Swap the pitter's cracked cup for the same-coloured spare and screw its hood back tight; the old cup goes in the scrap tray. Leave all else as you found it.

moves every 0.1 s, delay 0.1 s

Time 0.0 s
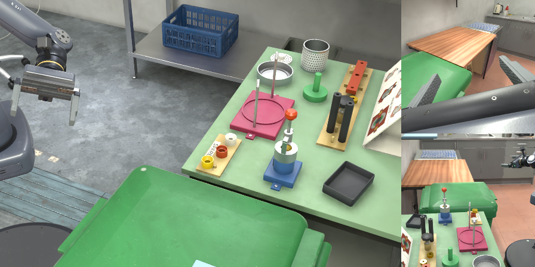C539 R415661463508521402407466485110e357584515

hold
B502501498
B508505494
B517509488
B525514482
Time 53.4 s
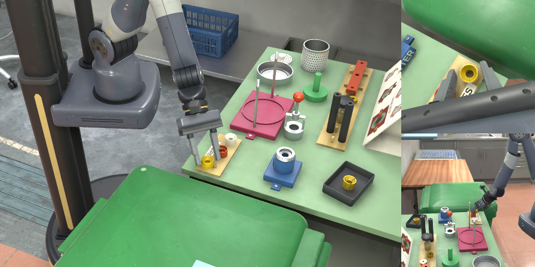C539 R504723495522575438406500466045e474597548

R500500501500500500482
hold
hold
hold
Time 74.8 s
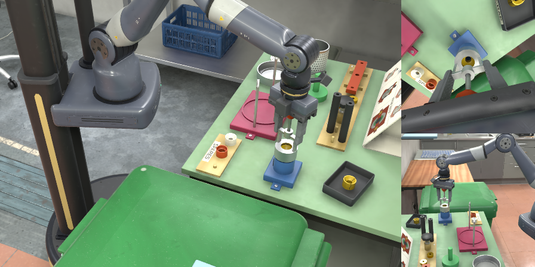C539 R553697490499600499550500413055e489610540

R498500501501551501500
R498500501501542501500
R498500501501531501500
R498500501501517501500
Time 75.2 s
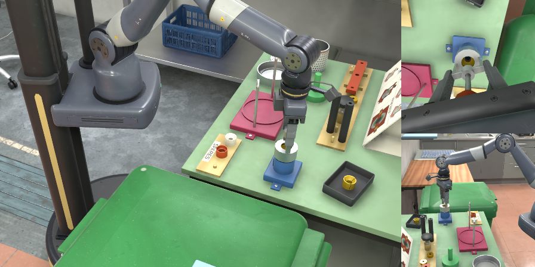C539 R553697490498600500479500402055e489610540

R498500501501507501511
hold
R498500501501498500500
R499501502500493500500
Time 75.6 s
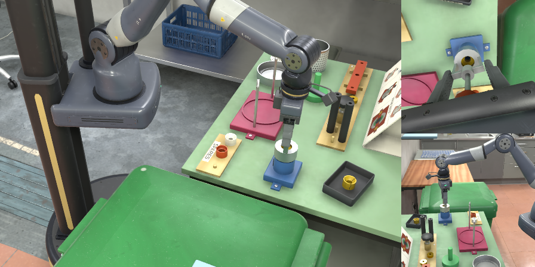C539 R552697490498600501473500404066e489610539

R499500502500486500500
R499500502500470500500
R499500501500454500500
R499501501501447500500
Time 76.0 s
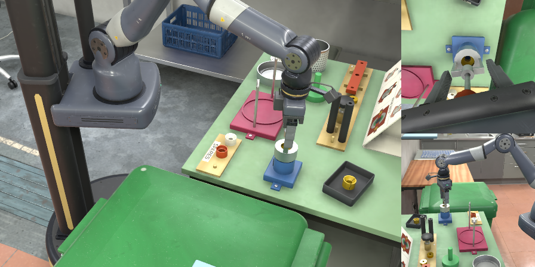C539 R552697490498600500507500400066e489610540

R499501501501447500500
R499500501500447500500
R499500502500446500500
R499500502501446500500
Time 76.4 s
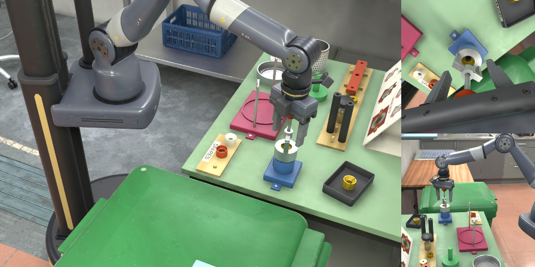C539 R552697490497600500576502436066e489610540

R499500501501446499500
R500500501501446499500
R499500501500446500500
R499501502500446500500
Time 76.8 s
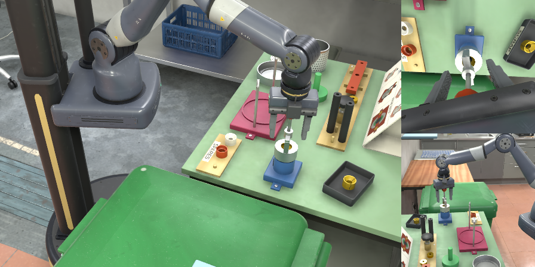C539 R553697490498600500599502511066e489610540

R499500502500446500500
R500500501500446499500
R500500501501449499500
R499500501501458500500
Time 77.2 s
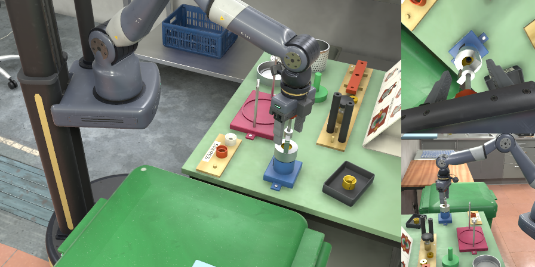C539 R553697490499600499561501579066e489610540

R499500501500469500500
R499501502500483500500
hold
hold
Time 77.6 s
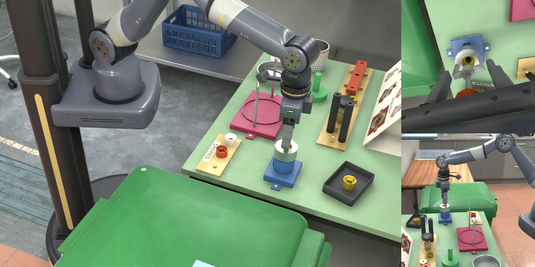C539 R553697490499600500527500596066e489610540

R499500501
R499500501499500500478
R499500501499501500500
R499500502500502500500
R499500501500506500500
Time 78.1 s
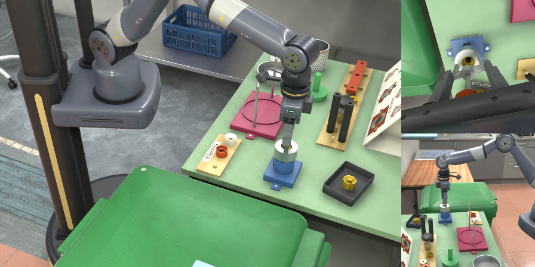C539 R553697490499600500528501596056e489610540

R499500501500514500500
R499500501500531500500
R499500501500546500500
R499500501499553500500
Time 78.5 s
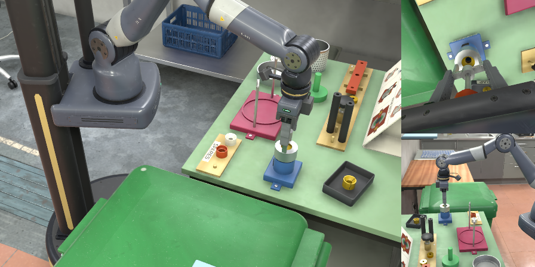C539 R553697490499600500558501582055e489610540

R499500501499554500500
R499500500499554501500
R499500500499555501500
R499500500499555501500
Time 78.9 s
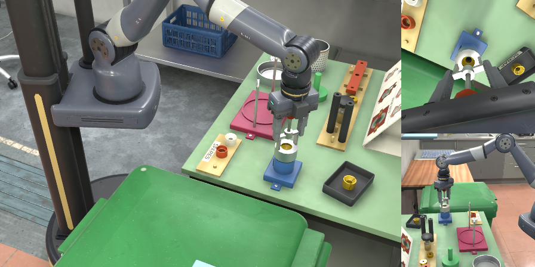C539 R553697490498600500600502504055e489610540

R499500501499555501500
R499500500499554501500
R499500500499555501500
R499500500499555501500
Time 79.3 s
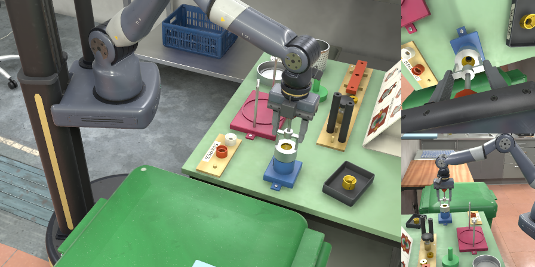C539 R553697490498600500571502429055e489610539

R499500500499555500500
R499500500499555500500
R499500500499553500500
R499500500499543500500
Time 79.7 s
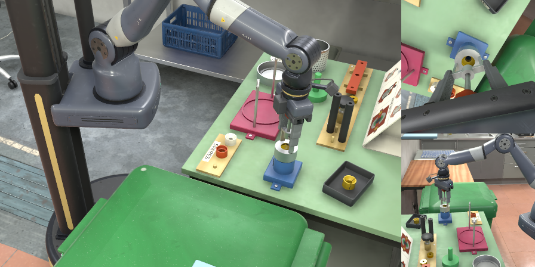C539 R553697490498600501507501400055e489610539

R499500500499531500500
R499500500499517501500
R499500500499506501511
hold
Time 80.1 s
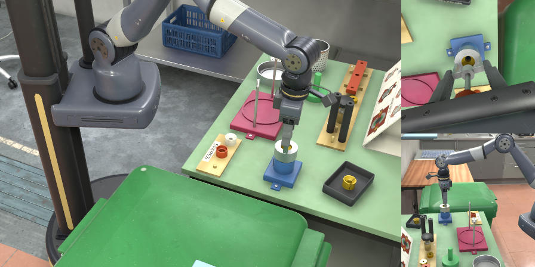C539 R553697490498600502468501405055e489611539

R499500501499498500500
R499500502499493500500
R499500501500486500500
R499500501500470500500
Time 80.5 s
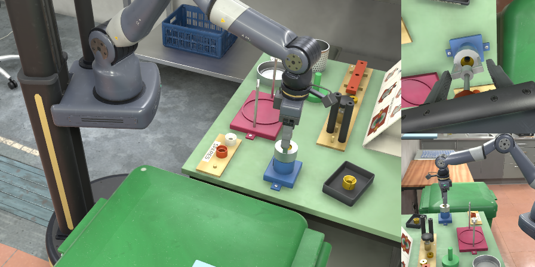C539 R553697490498600501475500403066e489611539

R499500501500454500500
R499500502500447499500
R499501502501446499500
R498500501501445500500
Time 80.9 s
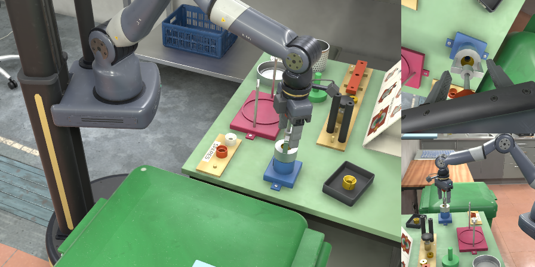C539 R553697490498600500550501413066e489610539

R499500501500445500500
R499500501500445500500
R499500502500445500500
R499501502501446500500
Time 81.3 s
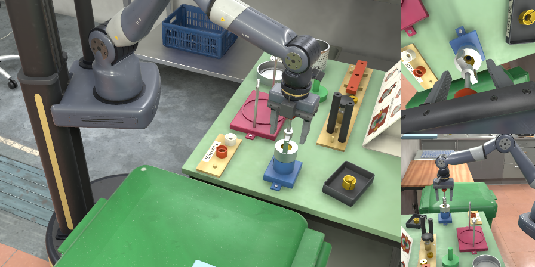C539 R553697489498600499595502468066e489610540

R499501502501445500500
R499500501501445500500
R499500501500445499500
R499500501500444499500
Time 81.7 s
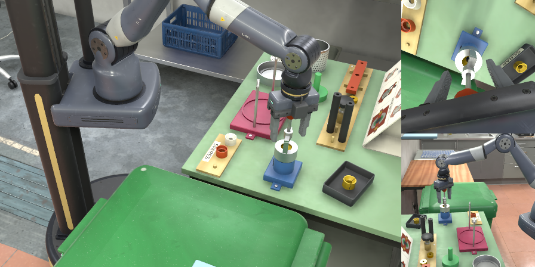C539 R553697490498600500588502548066e489610540

R499500502500447500500
R499500502500457500500
R499500502500470500500
R499500501500484500500
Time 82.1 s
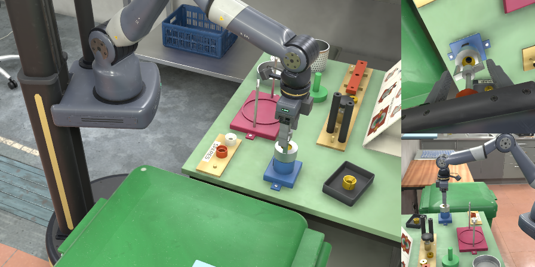C539 R553697490499600500531501595066e489609540

hold
hold
R499501501500501500478
R499501501500502500500
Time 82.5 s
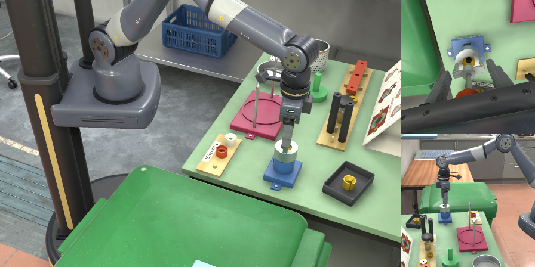C539 R553697490499600500527501596066e489610540

R499500501500507500500
R499500502500514500500
R499500501500529500500
R499500501499544500500
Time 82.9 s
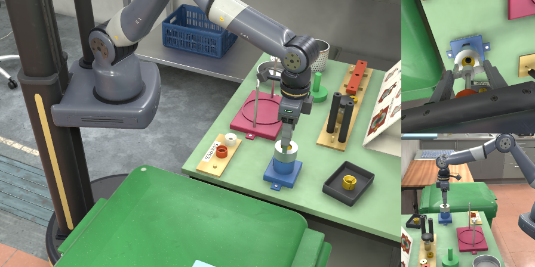C539 R553697490499600500549501587055e489610540

R499500501499552500500
R499500500499553500500
R499500500499553501500
R499500500499552501500
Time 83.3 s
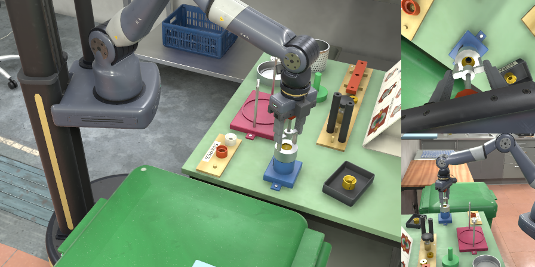C539 R553697490499600500593501536055e489610540

R499500500499552501500
R499500500499553501500
R499500500499554502500
R499500500499553502500
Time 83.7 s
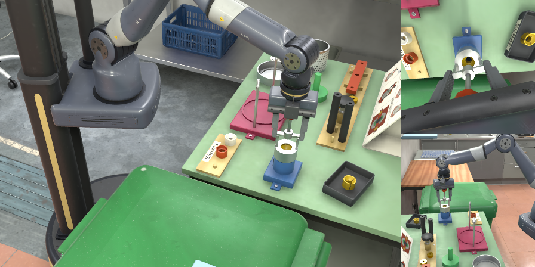C539 R553697490499600500591501459055e489610540

R499500501499552502500
R499500501500553502500
R499500501500553501500
R498500501500551501500
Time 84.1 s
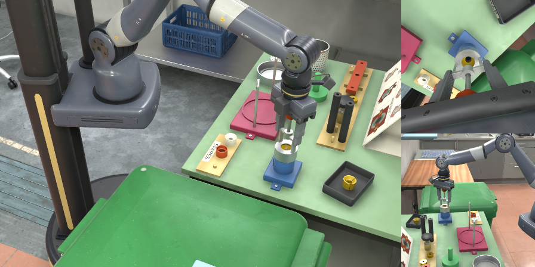C539 R553697490498600500534501406055e489610540

R498500501500541501500
R499500501500530501500
R499500501500517501500
R499500501500507501511
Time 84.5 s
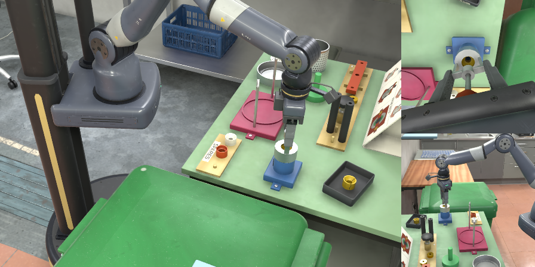C539 R553697490498600501480500402055e489610539

R499500501500501500500
R499500501500498500500
R498500501500493500500
R499500502500486500500
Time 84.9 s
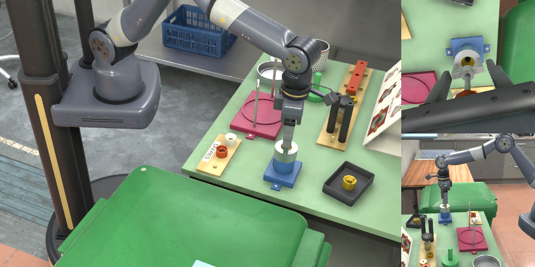C539 R553697490498600501481500402066e489610539

R499500502500470500500
R499500501500455500500
R499500501501449500500
R499500501501447500500
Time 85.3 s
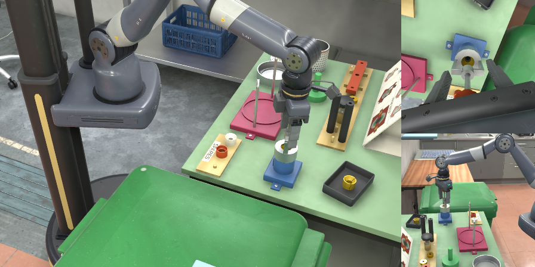C539 R553697490498600500529501404066e489610539

R499501501500446500500
R499500501500447500500
R499500502500448500500
R499500502501448499500
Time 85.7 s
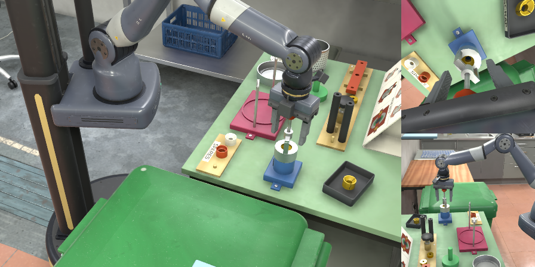C539 R553697490497600499589502454066e489610540

R499500502501447499500
R499501501500447500500
R499501501500447500500
R499501501501447500500
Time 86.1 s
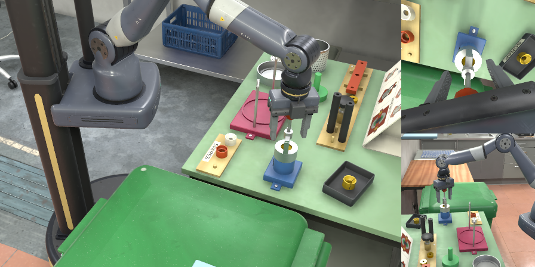C539 R553697490498600499595502532066e489610540

R499500501501447500500
R499500501500450500500
R499500502500458499500
R499500502500469499500
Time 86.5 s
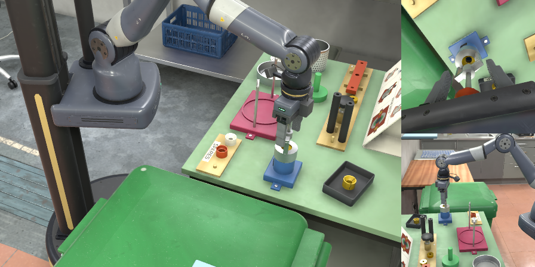C539 R553697490499600500541500591066e489610540

R499500501500484500500
hold
hold
R499501502500500500500
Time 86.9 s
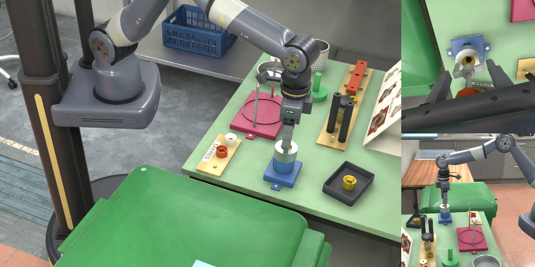C539 R553697490499600500527500596066e489610540

hold
R499500501500500500478
R499500501500501500500
R499500501500502500500
R499501501499507500500
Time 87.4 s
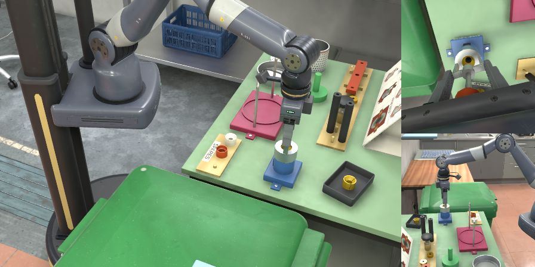C539 R553697490499600500529500596055e489610540

R499501501499514500500
R498501501499530500500
R498501501499545500500
R498501500499552501500
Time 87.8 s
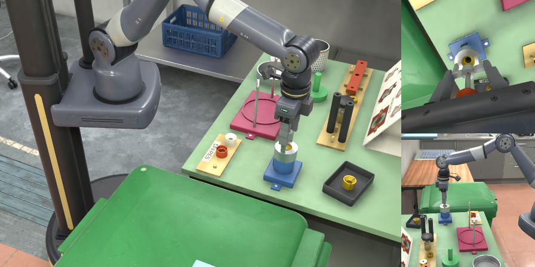C539 R553697490499600500573501569055e489610540

R498501501499554501500
R498501501499555501500
R498501501499554501500
R498501501499554502500
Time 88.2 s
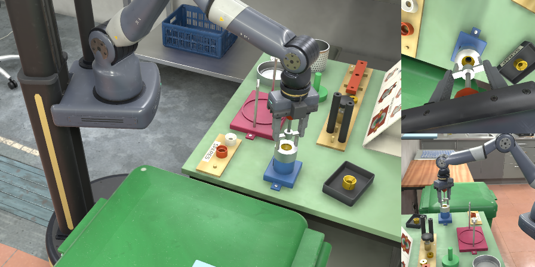C539 R553697490499600500600501494055e489610540

R498500501499553502500
R498500501500554502500
R498500502500554502500
R498500502500554502500
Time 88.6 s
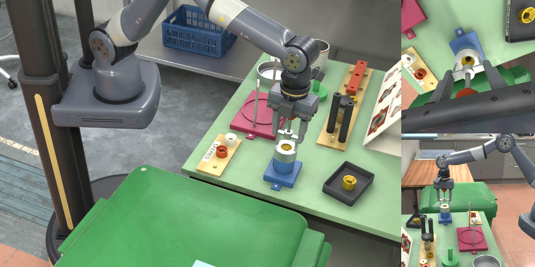C539 R553697490499600499572501430055e489610540

R498500502500554501500
R498500502500554501500
R498500502500551501500
R498500502500543500500
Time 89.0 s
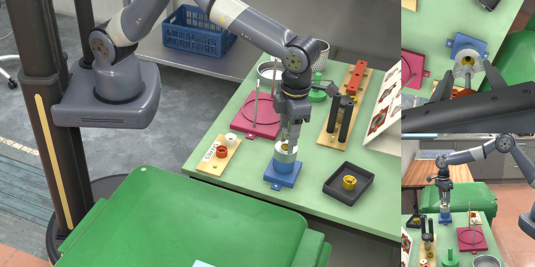C539 R553697490498600500492500400055e489610540

R498500502500531500500
R498500502500517500500
R498500502500507500511
R498500501500501500500
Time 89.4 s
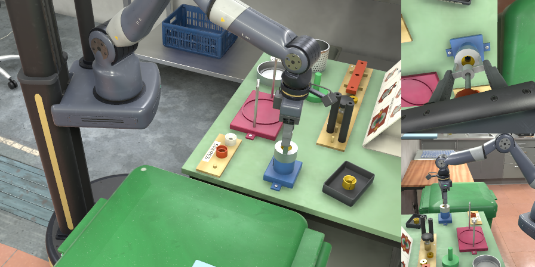C539 R552697490498600501470500405059e489610540

R499500501500498500500
R500501501500493500500
R500501502500486500500
R499500502500470500500
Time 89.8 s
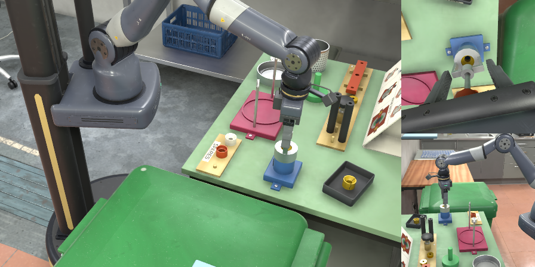C539 R552697490497600501486500401066e489610539

R499500501500454500500
R499500501501447500500
R499501501501445500500
R499501501500445499500
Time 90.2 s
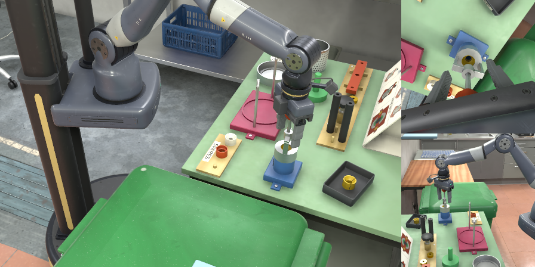C539 R552697490497600500553502415066e489610539

R499500501500446499500
R499500501501446500500
R499500501501447500500
R499501501500446500500
